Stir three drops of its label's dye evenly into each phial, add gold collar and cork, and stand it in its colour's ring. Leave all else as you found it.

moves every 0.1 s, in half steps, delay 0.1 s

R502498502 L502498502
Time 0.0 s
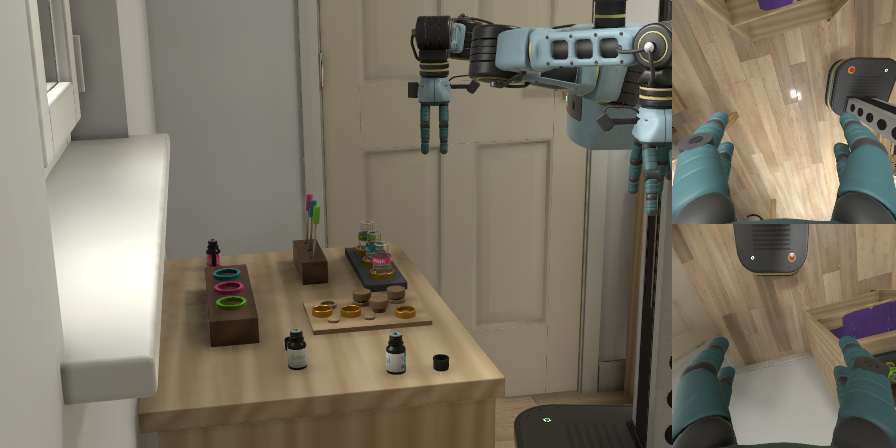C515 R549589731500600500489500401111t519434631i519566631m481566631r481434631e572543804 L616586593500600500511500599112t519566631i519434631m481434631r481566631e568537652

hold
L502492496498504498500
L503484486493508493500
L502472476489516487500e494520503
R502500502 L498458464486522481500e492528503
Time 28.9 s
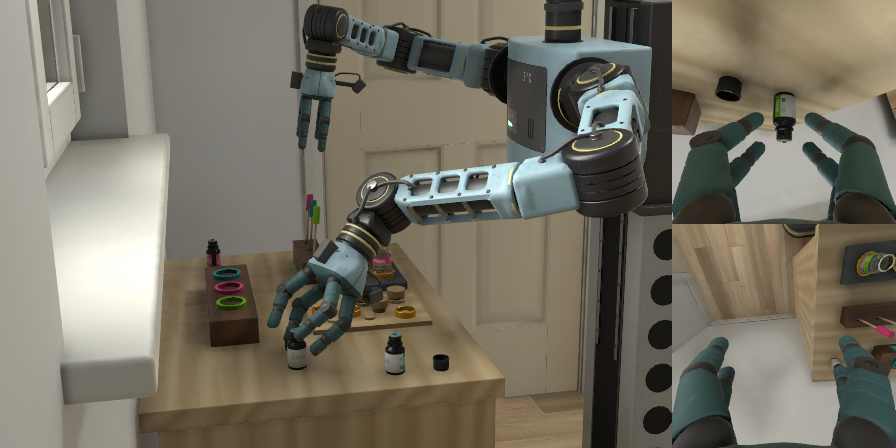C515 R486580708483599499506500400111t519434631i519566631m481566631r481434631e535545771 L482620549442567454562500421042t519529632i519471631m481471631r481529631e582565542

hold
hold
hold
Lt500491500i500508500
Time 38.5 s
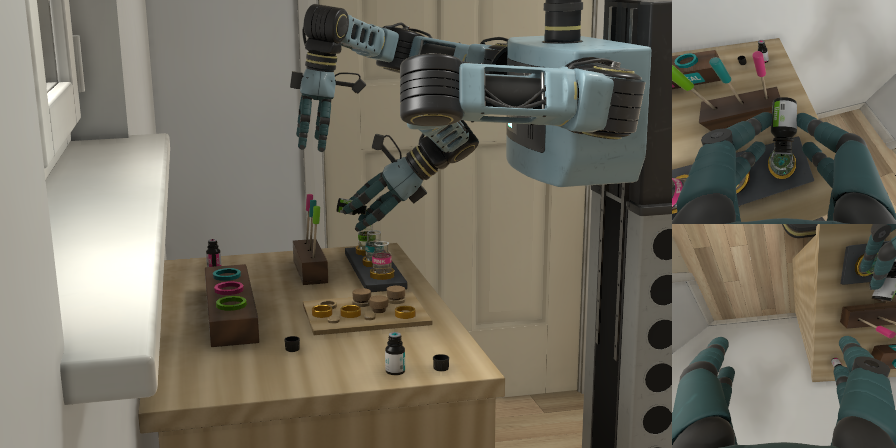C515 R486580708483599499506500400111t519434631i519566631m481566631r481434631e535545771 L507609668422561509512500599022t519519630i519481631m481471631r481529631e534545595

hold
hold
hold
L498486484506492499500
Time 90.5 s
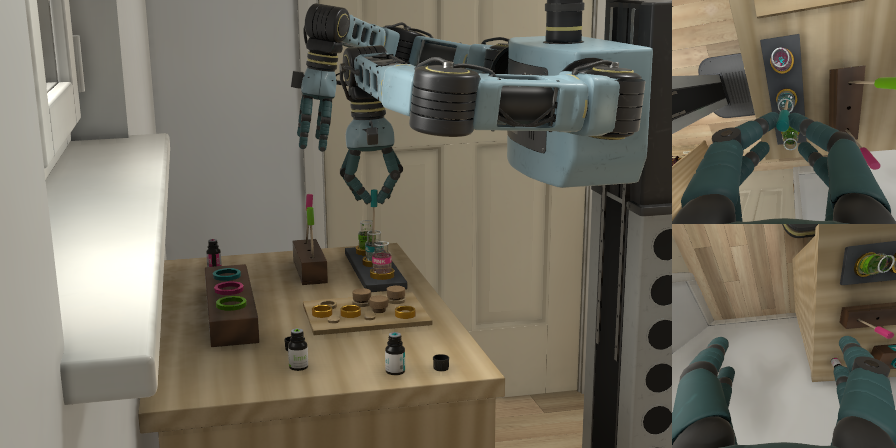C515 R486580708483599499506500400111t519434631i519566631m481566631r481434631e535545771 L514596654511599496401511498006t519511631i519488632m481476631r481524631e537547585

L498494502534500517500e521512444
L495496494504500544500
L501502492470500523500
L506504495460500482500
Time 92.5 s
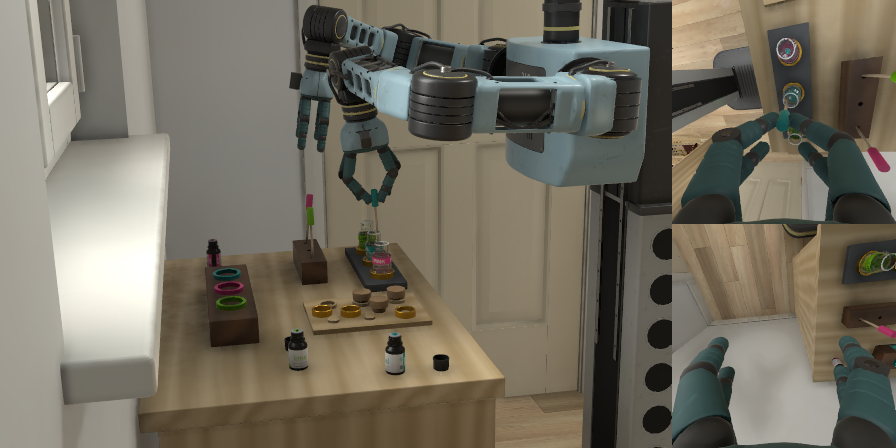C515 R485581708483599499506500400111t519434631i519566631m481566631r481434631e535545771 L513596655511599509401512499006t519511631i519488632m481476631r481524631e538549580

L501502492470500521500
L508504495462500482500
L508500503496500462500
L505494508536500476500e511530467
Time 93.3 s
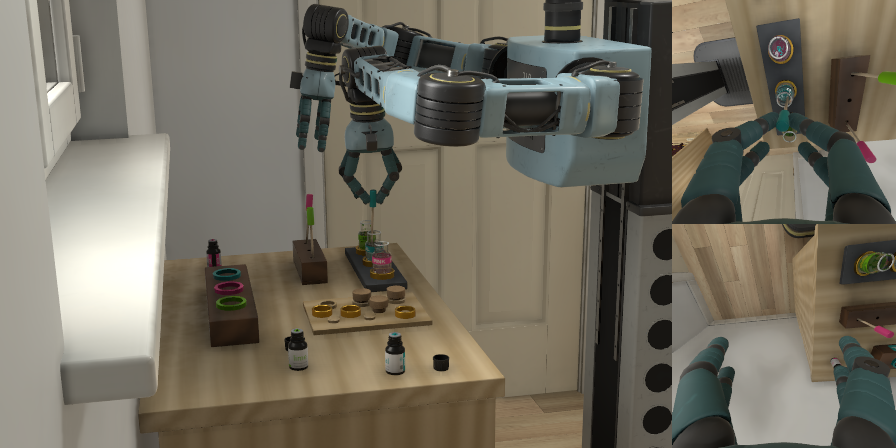C515 R486580707483599499506500400111t519434631i519566631m481566631r481434631e535545771 L513596654499600503400499499006t519511631i519488632m481476631r481524631e538547580

L506500503496500464500
L505494508536500474500e509528471
L500494502534500515500
L497496494504500544500
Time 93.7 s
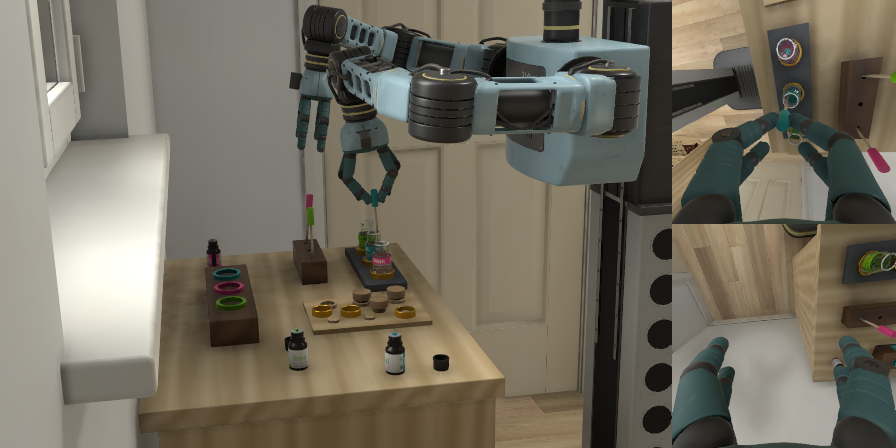C515 R485581708483599499506500400111t519434631i519566631m481566631r481434631e535545771 L514596655514599507401514499006t519511631i519488632m481476631r481524631e537549583

L501502492472500523500
L506504495460500482500
L504500502489500469500
L503496506522500482500
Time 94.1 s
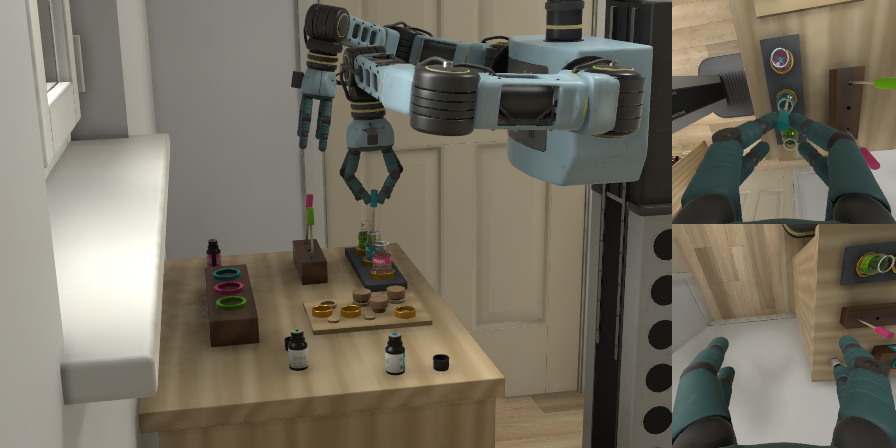C515 R486580708483599499506500400111t519434631i519566631m481566631r481434631e535545771 L514596654510599494400510498006t519511631i519488632m481476631r481524631e536547586

L502496502526500501500
L504496496509500511500
hold
hold
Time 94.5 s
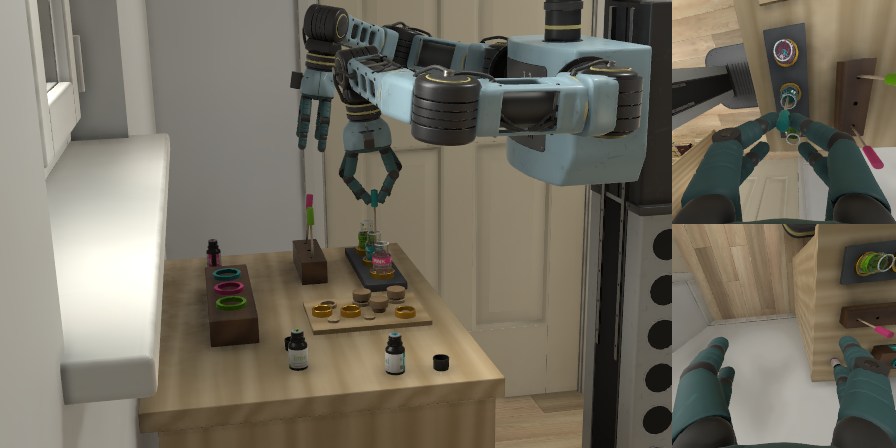C515 R486580707483599499506500400111t519434631i519566631m481566631r481434631e535545771 L514596654508600504400508499006t519511631i519488632m481476631r481524631e538549581

hold
hold
hold
hold
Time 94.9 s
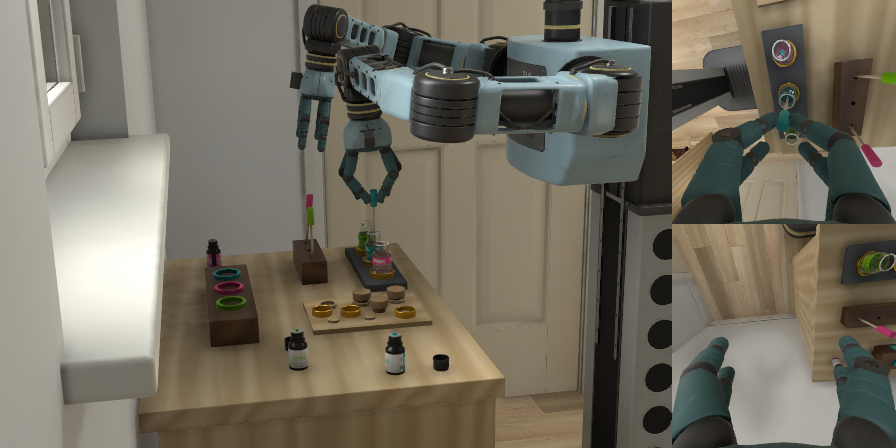C515 R486580708483599499506500400111t519434631i519566631m481566631r481434631e535545771 L513596654507600503400507499006t519511631i519488632m481476631r481524631e538548582

L502480498
L502456500e501472506
L502424500
L500406500
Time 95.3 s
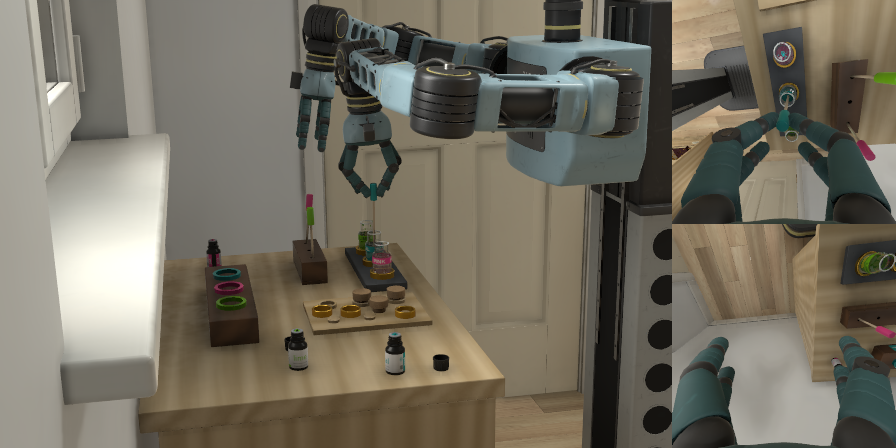C515 R486580708483599499506500400111t519434631i519566631m481566631r481434631e535545771 L513590654507600503400507499006t519511631i519488632m481476631r481524631e538545582

L488410499
L468434501
L430470505
L398502508
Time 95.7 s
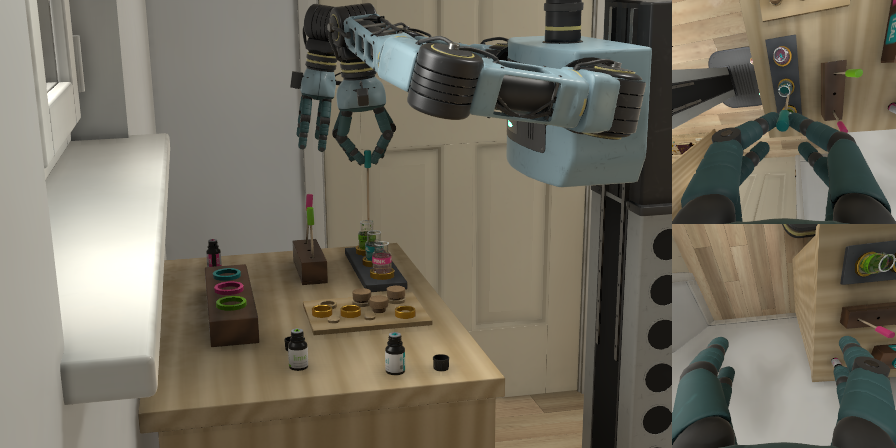C515 R486580708483599499506500400111t519434631i519566631m481566631r481434631e535545771 L508578655508600503400508499006t519511630i519488632m481476631r481524631e537540586

L388536507
L400558506
L428564503498500502500e488524545
L452552501e493516533
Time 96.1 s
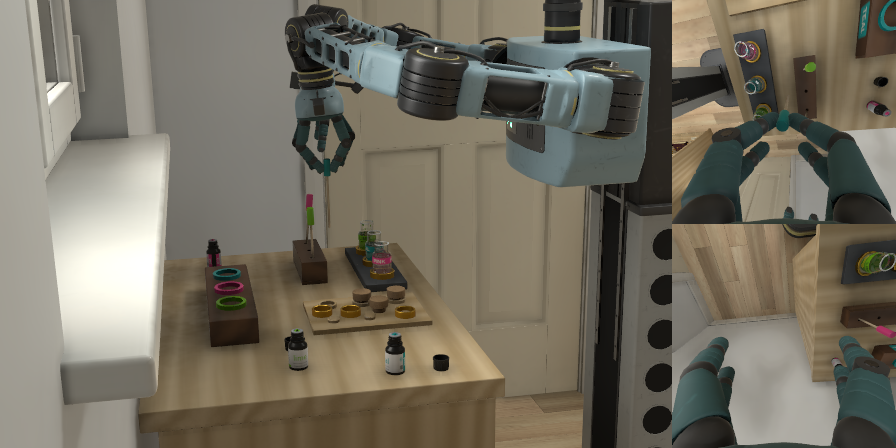C515 R486580708483599499506500400111t519434631i519566631m481566631r481434631e535545771 L490585656509600503400509499006t519511630i519488632m481476631r481524631e534543597

L476534500
hold
hold
L502500498
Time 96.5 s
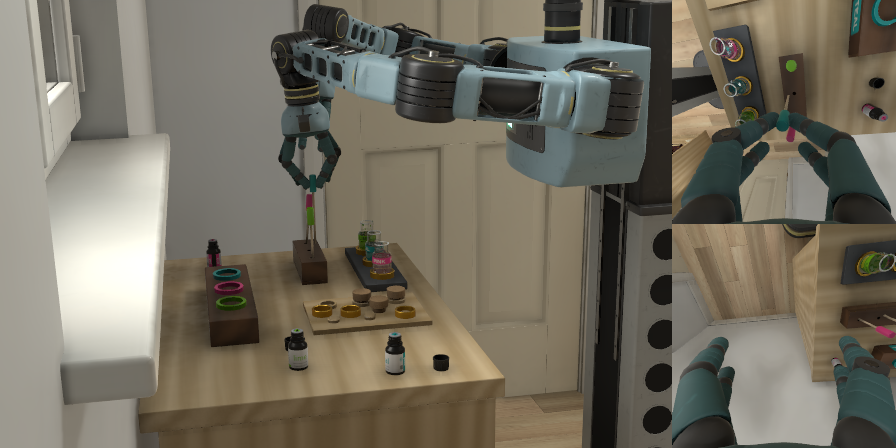C515 R486580708483599499506500400111t519434631i519566631m481566631r481434631e535545771 L487589657508600502400508499006t519511630i519488632m481476631r481524631e534544599

hold
hold
L500500498
L496502498498500500500
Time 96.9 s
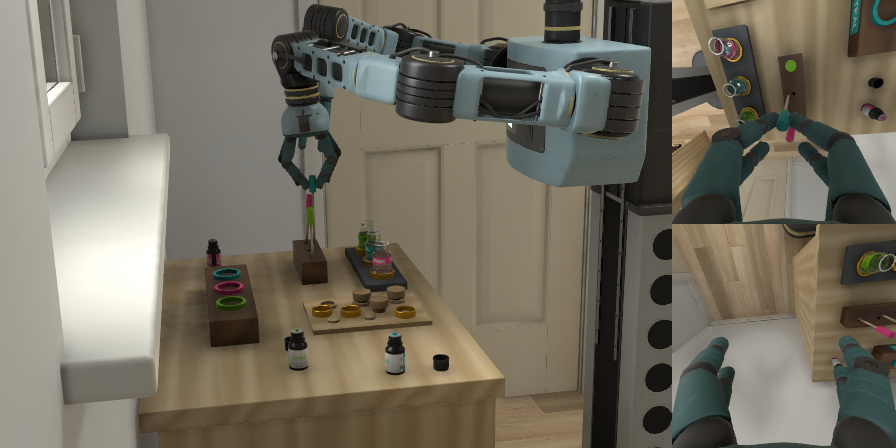C515 R486580708483599499506500400111t519434631i519566631m481566631r481434631e535545771 L487589657508600502400508499006t519511630i519488632m481476631r481524631e534544599

L492504499
L492506499496500500500
L492506499
L494508499
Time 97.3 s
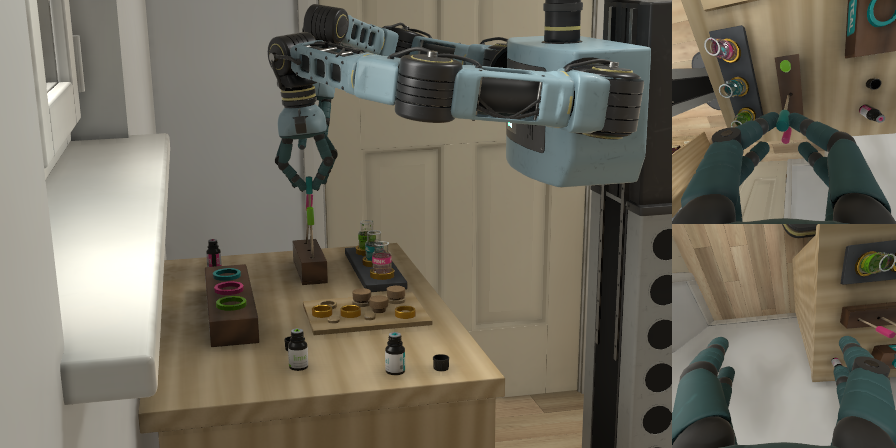C515 R486580708483599499506500400111t519434631i519566631m481566631r481434631e535545771 L485590657508600501400508499006t519511630i519488632m481476631r481524631e534544600

L498510498498500500500
L500512498
L502514498
L502514498
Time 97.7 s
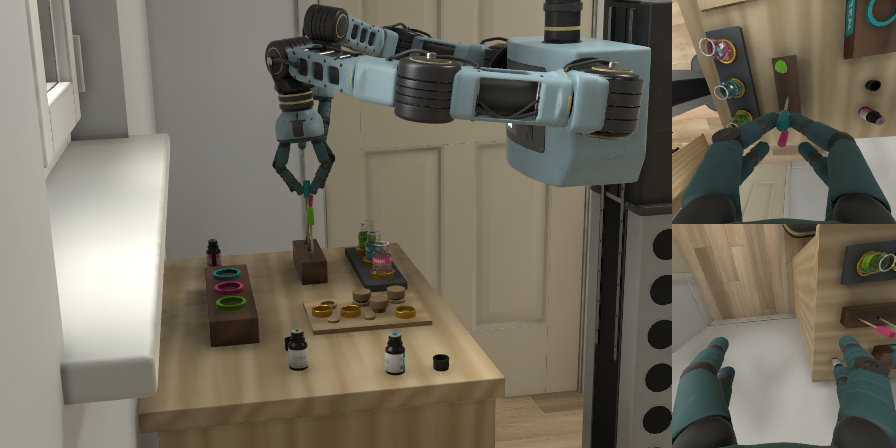C515 R486580708483599499506500400111t519434631i519566631m481566631r481434631e535545771 L484592657508600500400508499006t519511630i519488632m481476631r481524631e533545602

L504514498
L504512498
L504512498
L502512500
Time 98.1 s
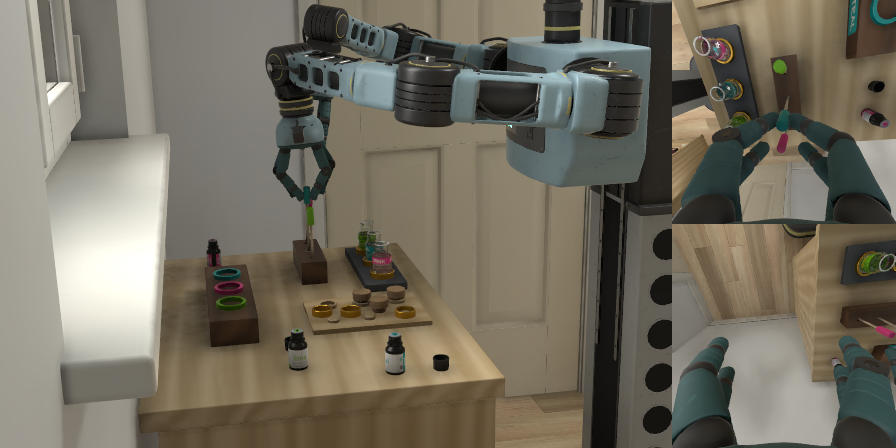C515 R486580708483599499506500400111t519434631i519566631m481566631r481434631e535545771 L484595656508600500400508499006t519511630i519488632m481476631r481524631e533546602

L502512500
L502512500
L502514498
L504514498
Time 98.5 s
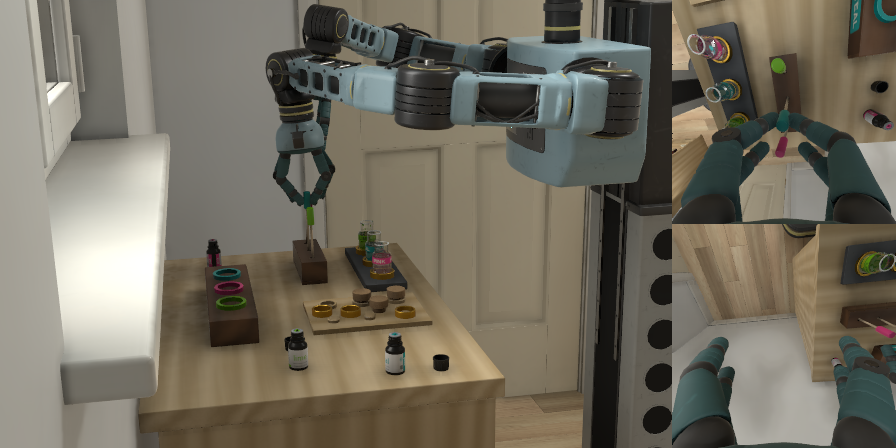C515 R486580708483599499506500400111t519434631i519566631m481566631r481434631e535545771 L484597657508600500400508499006t519511630i519488632m481476631r481524631e533547602

L504514498
L504512498
L502510498
hold
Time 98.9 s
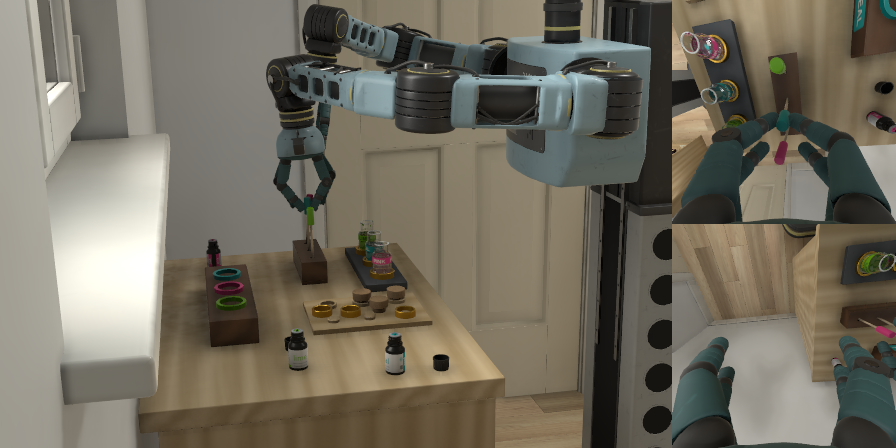C515 R486580708483599499506500400111t519434631i519566631m481566631r481434631e535545771 L484600657508600500400508499006t519511630i519488632m481476631r481524631e533549601

hold
hold
hold
Lt500499500i500501499
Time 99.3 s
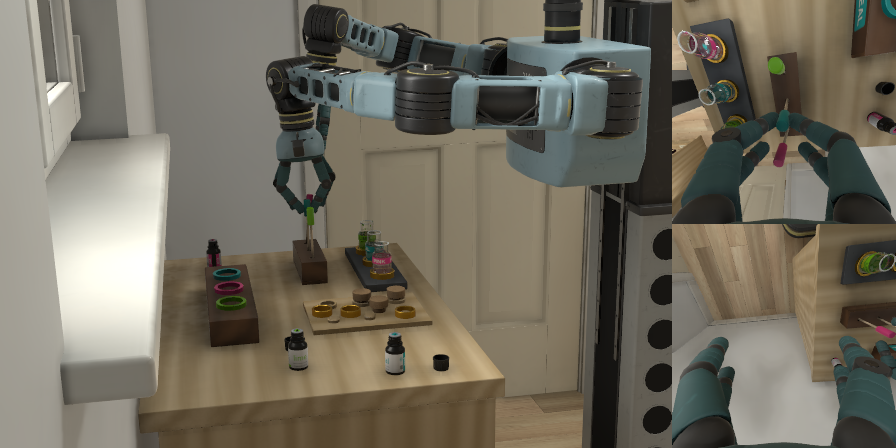C515 R486580708483599499506500400111t519434631i519566631m481566631r481434631e535545771 L484600657508600500400508499006t519511630i519488632m481476631r481524631e533549601

Lt500501500i500501500
Lt500502500i500498500m500498500r500502500
L504494498t500504500i500497500m500495500r500505500
L504476498t500511500i500487499m500492500r500508500
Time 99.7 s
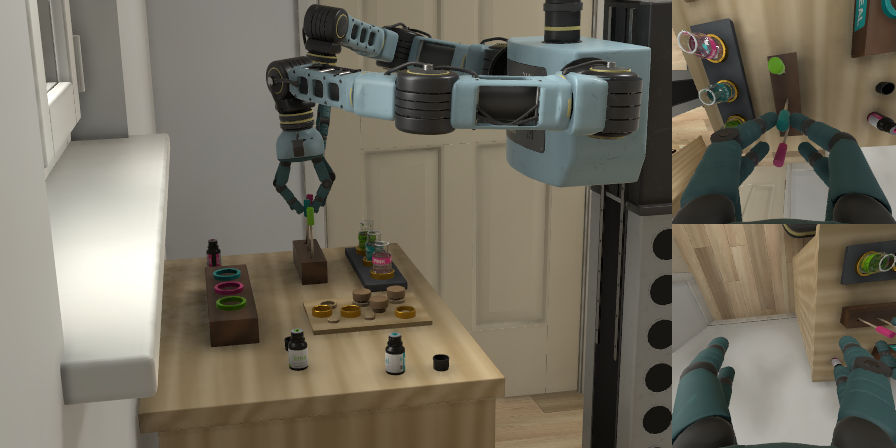C515 R486580708483599499506500400111t519434631i519566631m481566631r481434631e535545771 L484600657508600500400508499012t519513631i519486632m481474631r481526631e533549601

L504454500500496502500t500511500i500488499m500497500r500503500
L502434504500486504500i500492499m500502500r500498500
L503430510503472508500m500506500r500494500e504462502
L504450522501458514500
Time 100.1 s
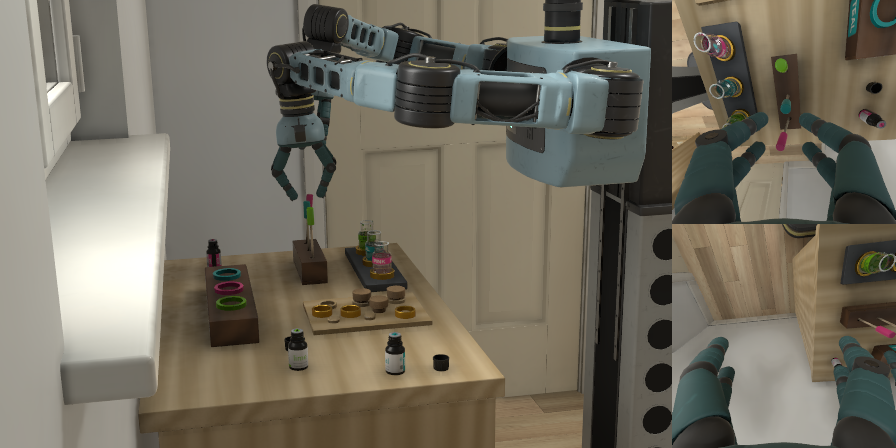C515 R486580708483599499506500400111t519434631i519566631m481566631r481434631e535545771 L484591657506600500401506492033t519524631i519475631m481473631r481527631e534545601

L503478532502448518500
L504500538500446518500
L502510536500450516500
L501514534499458514500i500501500
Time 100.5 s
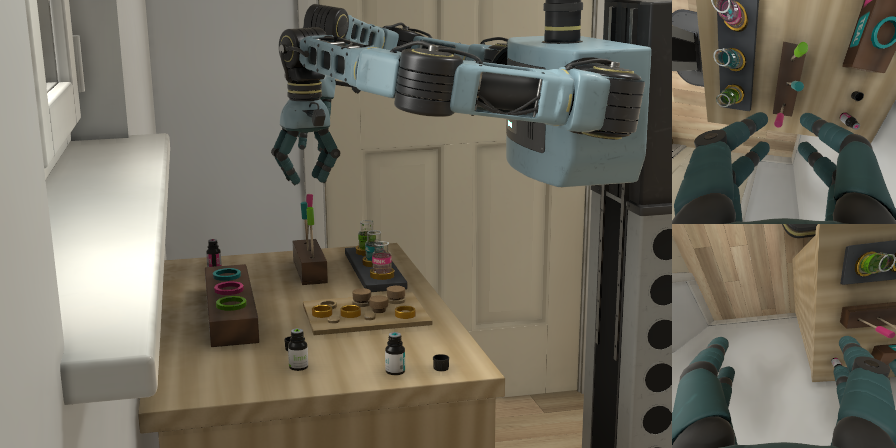C515 R486580708483599499506500400111t519434631i519566631m481566631r481434631e535545771 L484588663496600501406497465033t519524631i519475631m481476631r481524631e534542602

L501514530499468510500
L502508520499480506500
hold
hold
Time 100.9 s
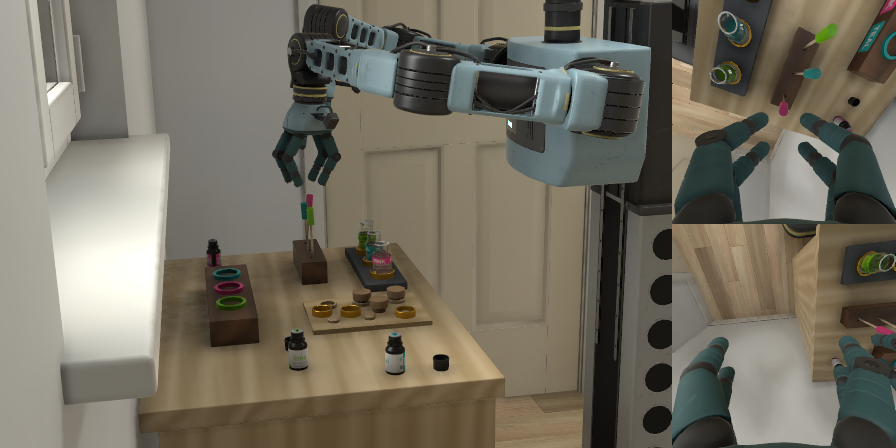C515 R486580708483599499506500400111t519434631i519566631m481566631r481434631e535545771 L484591667491600499414491449032t519524631i519476631m481476631r481524631e534543606

hold
L500520498
L498538498502500502500
L496552498
